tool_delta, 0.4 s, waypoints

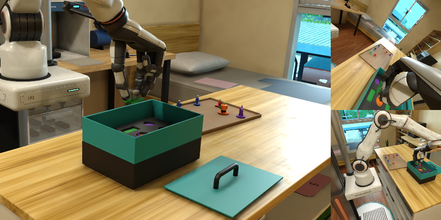R -63 277 1018, 5 100 3, 65 -5 76, 32, tips 21 38 177, 34 93 179, 9 89 178, -14 58 87, -30 57 79. Base. Camera 1314, 2 31 95, 100 -6 0

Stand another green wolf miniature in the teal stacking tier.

R503490512501501500485t501505499i499495499m500499500r500500500l501500501 B500500500
